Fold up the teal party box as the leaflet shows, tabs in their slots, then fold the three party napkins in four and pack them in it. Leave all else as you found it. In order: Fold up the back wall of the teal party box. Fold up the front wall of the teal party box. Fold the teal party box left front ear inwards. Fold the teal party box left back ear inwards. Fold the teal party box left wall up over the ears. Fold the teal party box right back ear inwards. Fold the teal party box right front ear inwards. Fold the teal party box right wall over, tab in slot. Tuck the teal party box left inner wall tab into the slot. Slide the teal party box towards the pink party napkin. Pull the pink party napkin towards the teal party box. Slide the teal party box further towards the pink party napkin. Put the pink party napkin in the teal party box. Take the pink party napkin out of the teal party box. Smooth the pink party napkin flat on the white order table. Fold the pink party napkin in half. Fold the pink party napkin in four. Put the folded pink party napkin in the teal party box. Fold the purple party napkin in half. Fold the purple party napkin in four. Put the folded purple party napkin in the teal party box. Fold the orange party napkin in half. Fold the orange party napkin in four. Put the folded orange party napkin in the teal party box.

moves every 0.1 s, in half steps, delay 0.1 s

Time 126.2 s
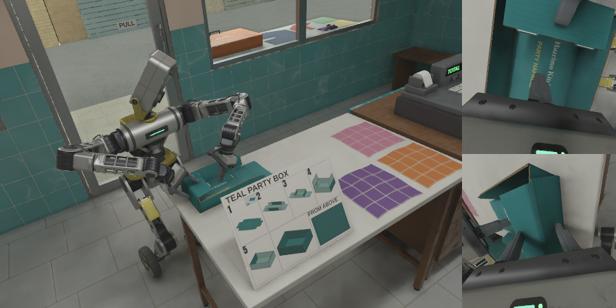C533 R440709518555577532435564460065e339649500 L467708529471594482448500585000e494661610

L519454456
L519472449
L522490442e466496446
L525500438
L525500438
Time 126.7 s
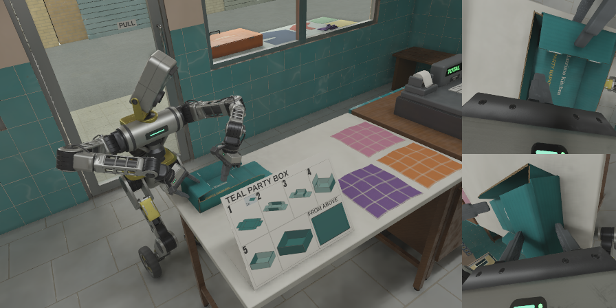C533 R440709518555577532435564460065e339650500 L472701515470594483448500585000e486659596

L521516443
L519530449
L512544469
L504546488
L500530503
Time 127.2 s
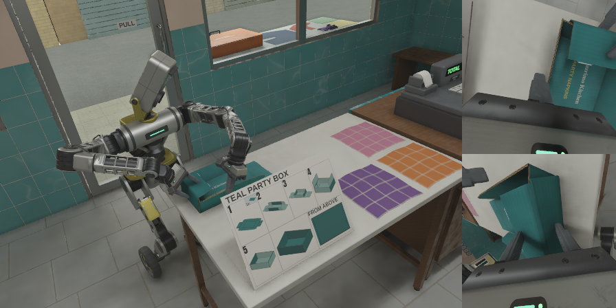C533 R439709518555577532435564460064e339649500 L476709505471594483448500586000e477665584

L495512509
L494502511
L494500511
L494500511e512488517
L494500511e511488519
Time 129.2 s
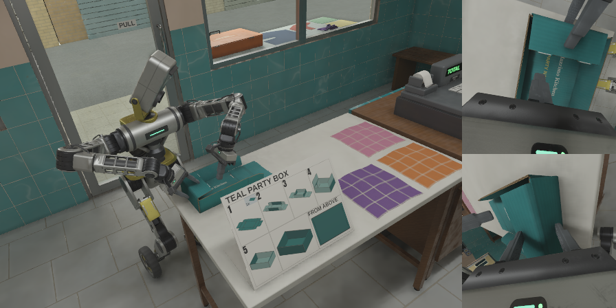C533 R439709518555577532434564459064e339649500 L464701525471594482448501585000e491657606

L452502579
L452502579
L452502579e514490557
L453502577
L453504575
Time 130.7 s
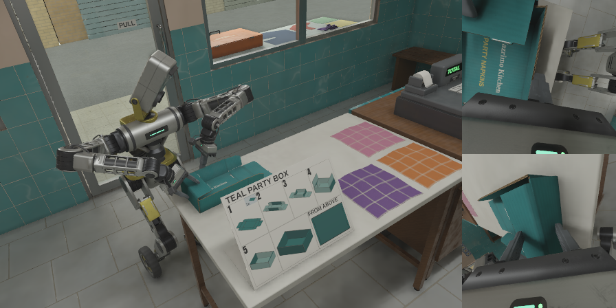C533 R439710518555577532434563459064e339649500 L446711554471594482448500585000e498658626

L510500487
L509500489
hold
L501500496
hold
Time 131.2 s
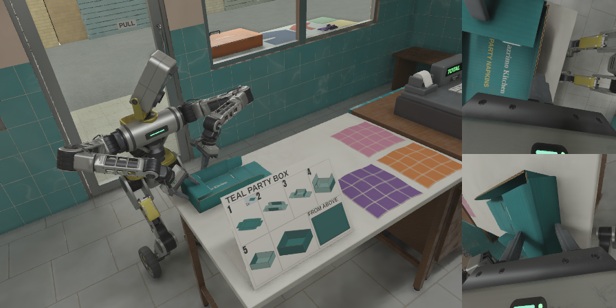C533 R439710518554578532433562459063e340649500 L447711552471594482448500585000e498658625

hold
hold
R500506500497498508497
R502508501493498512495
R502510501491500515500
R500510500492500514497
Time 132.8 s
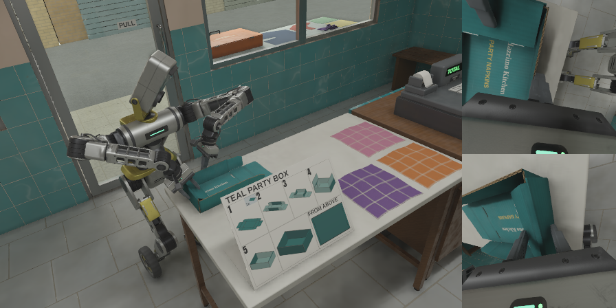C533 R439714518534592520422539452044e353640505 L447711552471594482448500585000e498658625

hold
hold
R498506499495500506500
R497508498493500509494
R497508498493500512500
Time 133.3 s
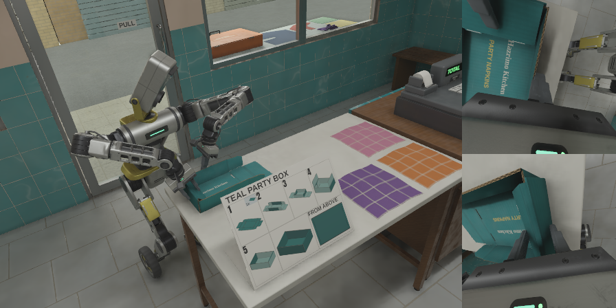C533 R439715517528594517420533451038e355639507 L447711552471594482448500585000e498658625

R497508498493500512492
R495508496493500512500
R495508496493500509497
R495508496495500506500
hold
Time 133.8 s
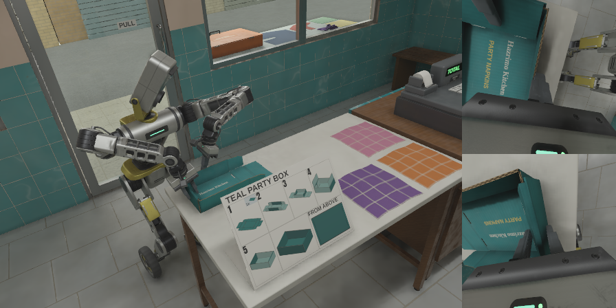C533 R438716517520597512417523449030e359637509 L447711552471594482448500585000e498658625

hold
hold
R494508498493500512492e516506502
R491508495488500521500e528508504
R492508497490500520492
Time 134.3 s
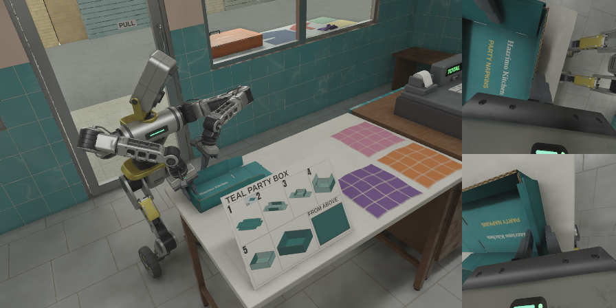C533 R437716516515599508416517449024e362638509 L447711552471594482448500585000e498658625

R495508496491500515500
R495508496491500515492
R495508496491500515500
R495508496494500511493
hold
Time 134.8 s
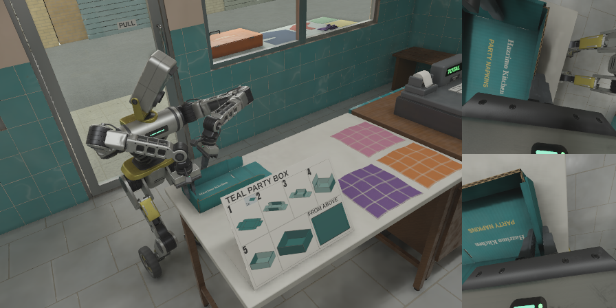C533 R436717516501600500414501448014e368637512 L447711552471594482448500585000e498658625

R498508496499500502495
hold
R500506500500498500497
hold
R500506500500500500497
R500506500500500500497
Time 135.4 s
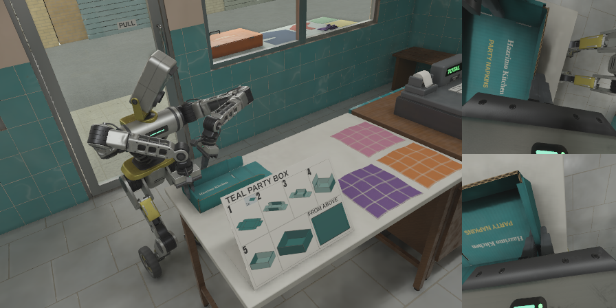C533 R436717516500600500414500448009e368637512 L447711552471594482448500585000e498658625

L500500503500498500500
R500508500 L503500520504486501500
L506498535508474503500
R500510500 L514500534509468505500
R500510500500498500497 L523504523509468505500
R500512500 L528506516512468504500
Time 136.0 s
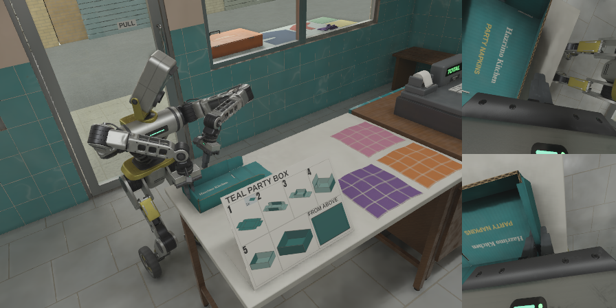C533 R436717516500600500414500448008e368637512 L449711558472594482433494574000e499658632

L528506516512466504500e500496526
L528506516509466505500e499496527
L528504516509466505500
L528504516510466503500
L528506516512468504500
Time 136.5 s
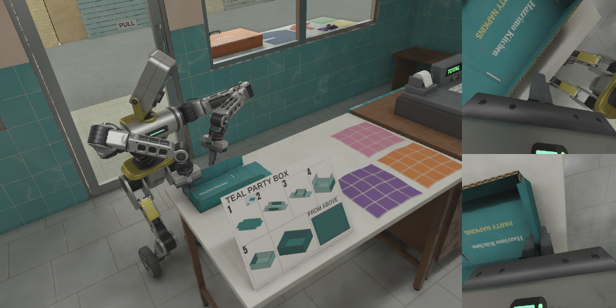C533 R436717516500600500414500448008e368637512 L457712563474595482413485548000e500658639

L528506516511468506500
L528506516509466505500
L528506516510466503500
L528506516510468503500
L528506516509468505500
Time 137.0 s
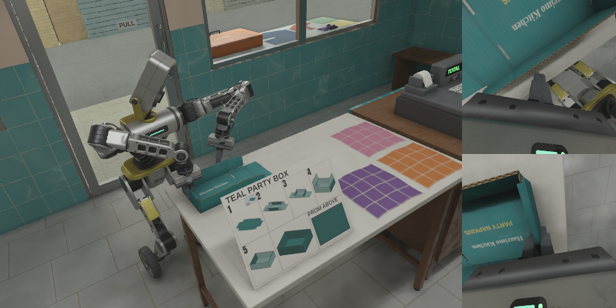C533 R436717516500600500414500448008e368637512 L464713567476596483404479517000e500660646

L528506516509466505500e496498522
L528504516510466503500
L528504516512468504500
L528506516511468506500
L526506515509466505500
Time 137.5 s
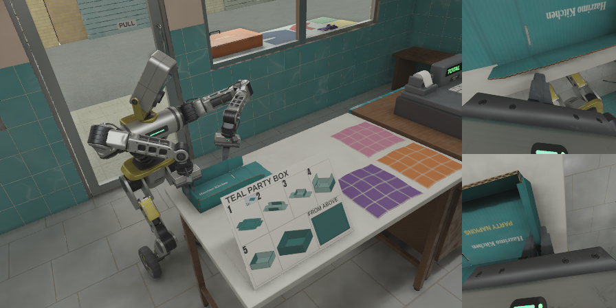C533 R436717516500600500414500448008e368637512 L472715572477596485404475485000e499661651

L528506516510466503500
L529506515510468503500
L536512505509470505500
L541516496508474503500
L528512496506484502500
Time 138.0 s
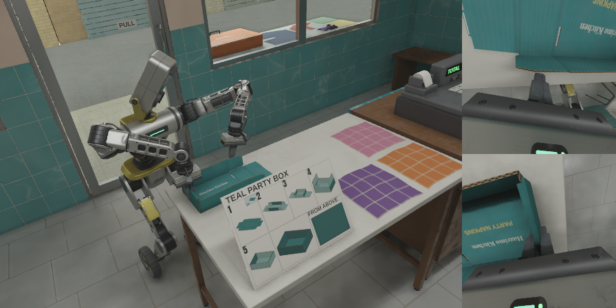C533 R436717516500600500414500448008e368637512 L480717575478596486415474455000e499663654

L510504497
hold
hold
L506500489
L509500479
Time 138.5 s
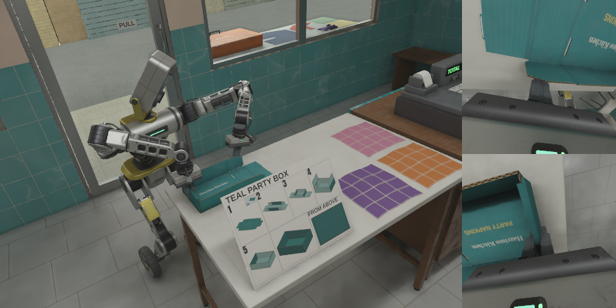C533 R436717516500600500414500448008e368637512 L482718575478597487417474450000e499663653

L515500474
L519500472e501488476
L519502469
L514500465
L508500461
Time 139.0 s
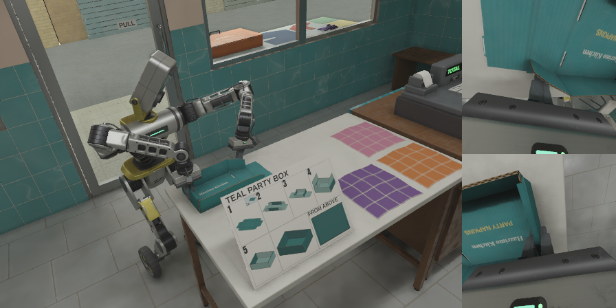C533 R436717516500600500414500448008e368637513 L486718567478597487417474451000e500660645

L500500457
L492502458
L483502459
L478502463
L474500468
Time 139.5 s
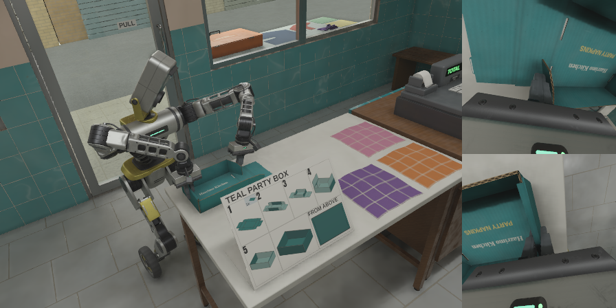C533 R436717516500600500414500448008e368637513 L484718557478597487417474451000e500659634

L474500475
L473500482e495488484
L471502488
L469500491
L468500496
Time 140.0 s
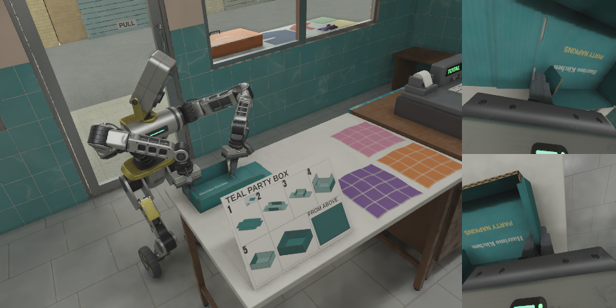C533 R436717515500600500414500448008e368637513 L477718552478597487417475451000e498657629

L470500500
L472500504
L475500506
L478502508
L483502509
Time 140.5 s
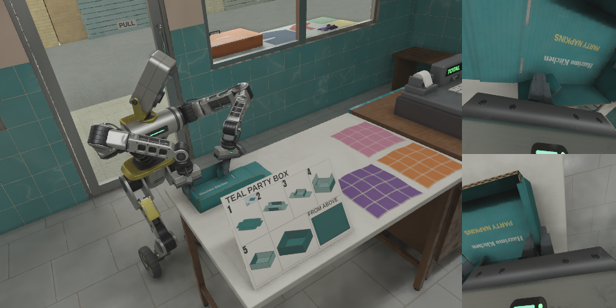C533 R436717515500600500414500448008e368637513 L469718552478597487417475451000e498656629

hold
hold
L500500500
hold
L503500500
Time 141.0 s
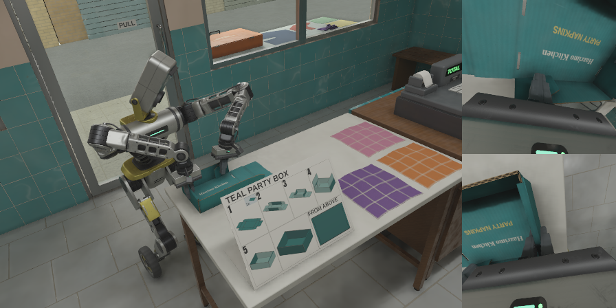C533 R436717515500600500414500448008e368637512 L467718553478597487417474451000e498656630

L516500495
L530502490
L536502490
L536502490
L536500500
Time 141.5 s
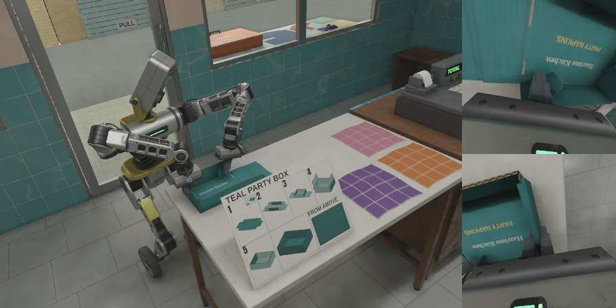C533 R436717516500600500414500448008e368637513 L474718552478597487417474451000e499657629

L537502511e502500517
L539502515
L539500515
L544498506
L550494498
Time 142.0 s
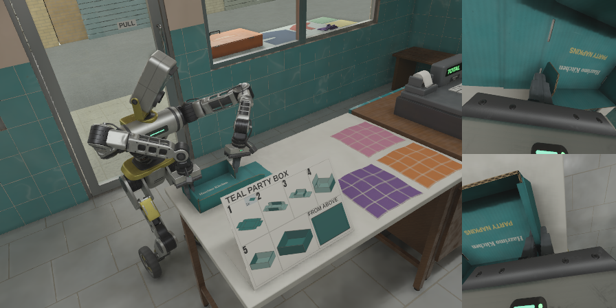C533 R436717516500600500414500448008e368637512 L484718555478597487417474451000e499659633

L552494495
L556494493
L570496481
L586498468e495504454
L593500461e491506440
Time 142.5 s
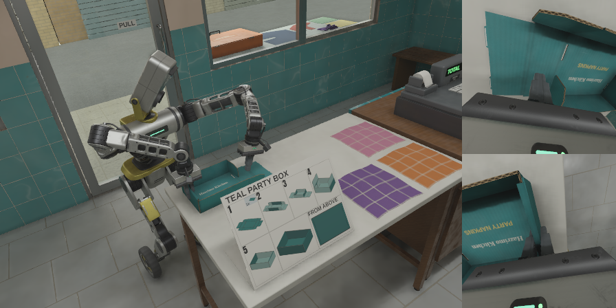C533 R436717515500600500414500448008e368637512 L500716551477597487417474451000e499660628

L590498458e487512429
L569504450e481520417
L549508440e469520403
L525508436
L498506440
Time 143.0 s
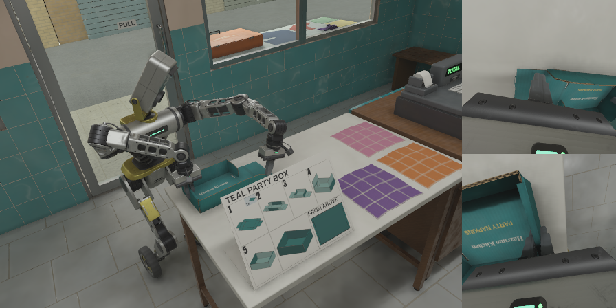C533 R436717515500600500414500448008e368637513 L519717538477597487417474451000e493665604

L469506451
L450506464
L453504476
L476502489
hold
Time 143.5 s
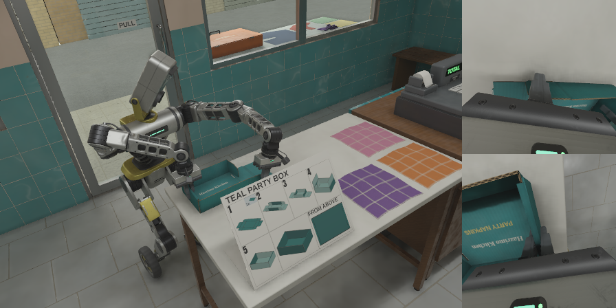C533 R436717515500600500414500448008e368637513 L510718528478597487417475451000e490665600

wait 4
L501502498
hold
L501502498
hold
hold
L495502506
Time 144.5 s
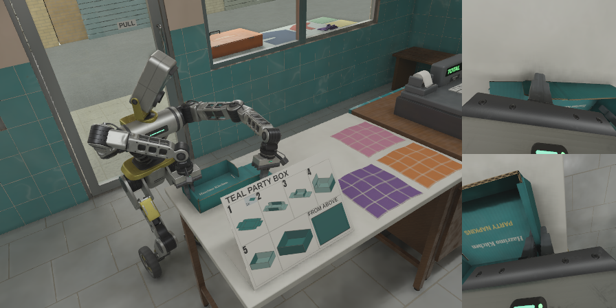C533 R436717515500600500414500448008e368637513 L510718528478597487417474451000e490665600

L488502516
L486500525
L484500528
L482502529e516486545
L476502527e513484543
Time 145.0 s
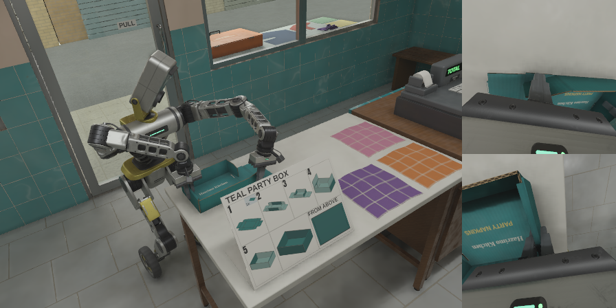C533 R436717516500600500415500447009e368637512 L506718535478597487417474451000e495663610

R498512499 L469502524
L465500519
L461500511
L458500503
L458502495
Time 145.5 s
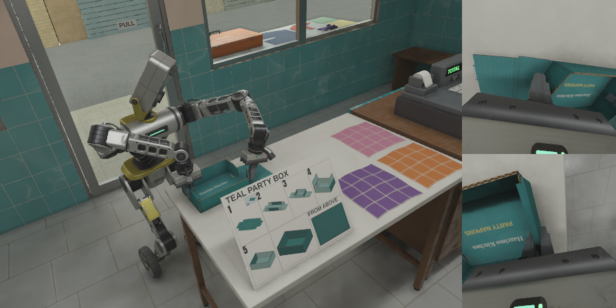C533 R436717516500600500415500447008e368637512 L496718539478597487417475451000e497660617

L462502491
L465500486
L471500482
L474502478e491492483
L478502473
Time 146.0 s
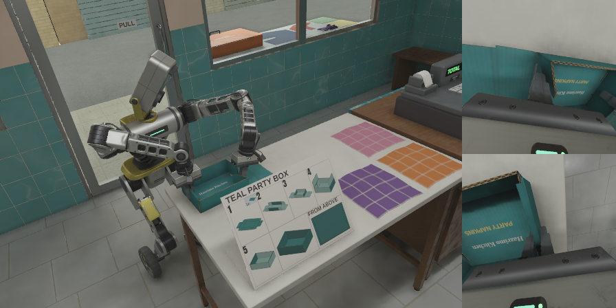C533 R436717516500600500415500447008e368637512 L488718535478597487417475451000e495659614

L484500472
L486500472
L492500471
L495502474
L498502476
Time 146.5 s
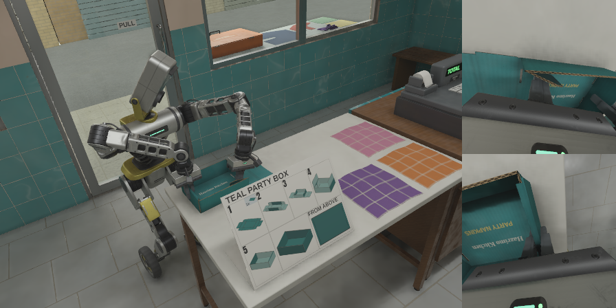C533 R436717516501600500415500447008e368637512 L484718528478597487417474451000e492659607

L500502480
L503500487
hold
hold
hold
L505502514
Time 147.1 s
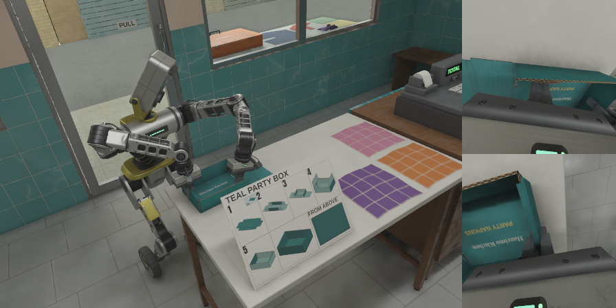C533 R436717515500600500415500448008e368637512 L484718525478597487417474451000e491660604

L507502531
L507502536
L509500535
L520500530500500500500
L528502526e509498527
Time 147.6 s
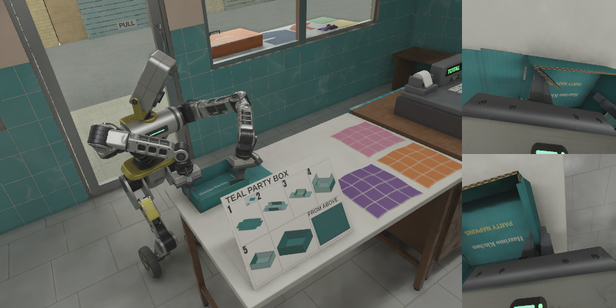C533 R436717515500600500415500448008e368637512 L486718533478597487417474451000e495660613

L532502524e507498523
L532500524e507500523
L535496527498500503500e510504530
L537494531497500508500e511508539
L537492534495500509500e512510537
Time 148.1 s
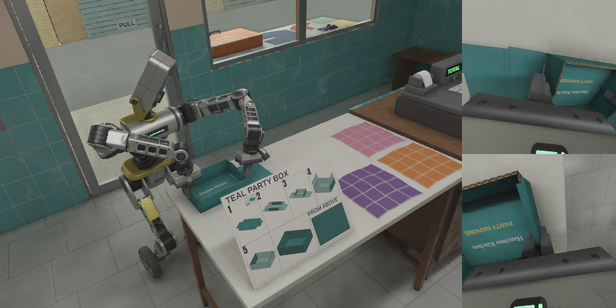C533 R436717515500600500415500448008e368637512 L495717541476596485417472451000e498660621

L536492533494500511500e510510536
L532496530489500517500
L530500530486500525500
L530502530484500528500
L529500528484500528500
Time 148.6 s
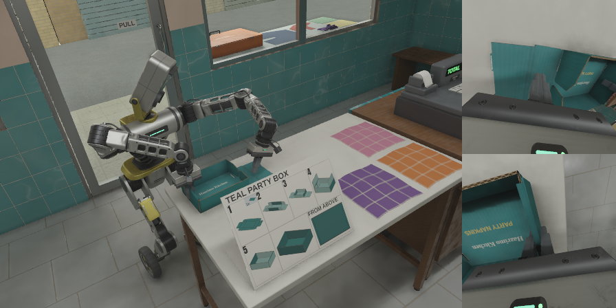C533 R436717515500600500415500448008e368637512 L504716550461589477423454454000e501666631

L529500528484500528500
L531500529484500528500
L530500530484500528500
L528500529484500528500
L531498529484500528500
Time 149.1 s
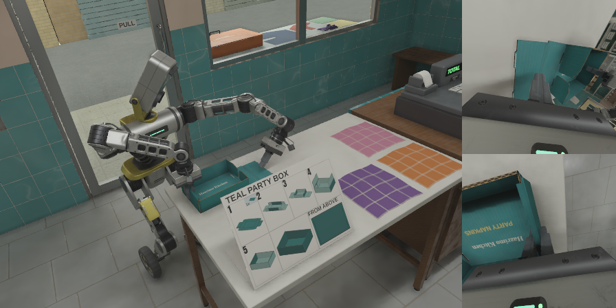C533 R436717515500600500415500448008e368637512 L512716558440571464439430464000e502674635

L532498530484500528500
L531498529484500528500
L529498528485500526500e497542468
L518500516491500515500
L505504506498500506500
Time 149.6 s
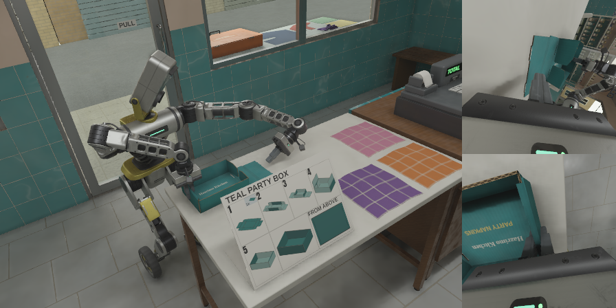C533 R436717515500600500415500448008e368636512 L520715566425548455459412476000e502683630

hold
hold
R500506500 L501500498500500500500
R498502499
R498500499504500495500
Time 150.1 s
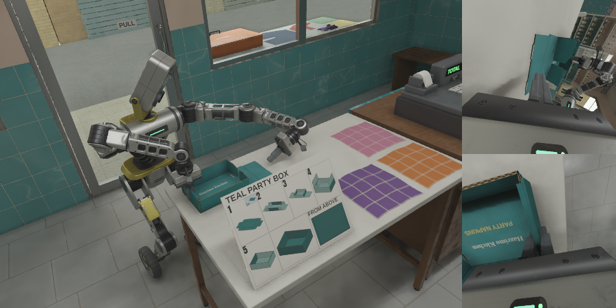C533 R436717515500600499415500448008e368636512 L520715566424547455460412476000e502683630

R498498499507500491500
R498498499509500489500
R498500499507502488500
R497500498507500488500
R497500498507500488500
